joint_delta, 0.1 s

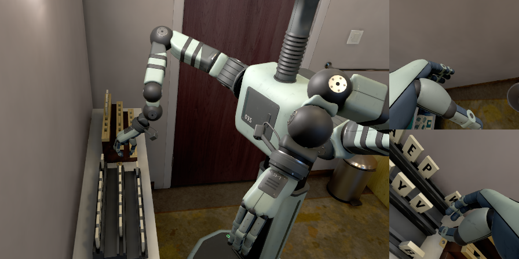R joints 120 52 33 124 47 39 -10, 455 -304 128, 1 -1 -100, 94 -34 1, 20, tips 12 23 104, 20 56 105, 5 56 105, -8 34 55. L joints 164 54 46 111 79 -9 -27, 461 342 433, 0 0 -100, -96 -29 0, 81, tips 13 10 103, 18 -89 104, 3 -89 105, -11 -90 102. Torso joints 802. Base. Camera 767 573 862, -48 -68 -55, -85 52 10

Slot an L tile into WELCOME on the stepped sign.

R439360547489565503673501t501500500i500500500m500500500r500500499 L501501500500500499500500 B500500500
